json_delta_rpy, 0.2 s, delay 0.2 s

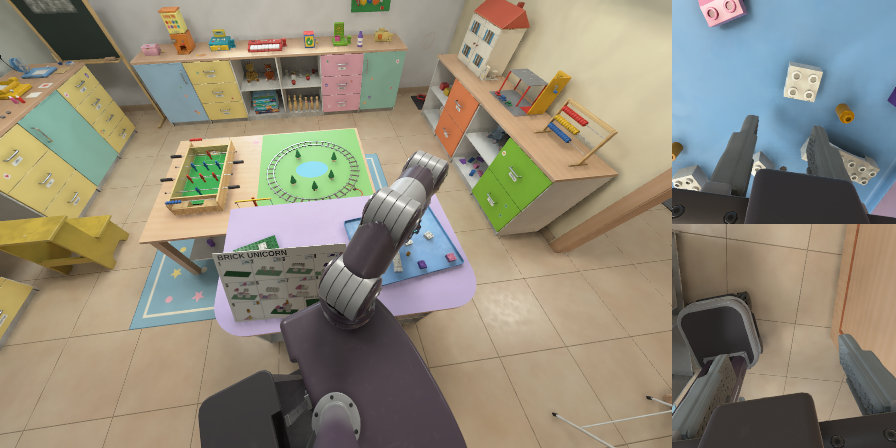R 323 -433 1031, 0 0 -100, 0 -100 0, 94. L 439 396 849, -2 0 -100, -12 -99 0, 45. Base. Head 65 56. Camera -27 64 1673, 24 51 -83, 91 -42 0

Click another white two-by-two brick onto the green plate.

{"left": {"position": {"x": 4.2, "y": -1.4, "z": -10.4}}}
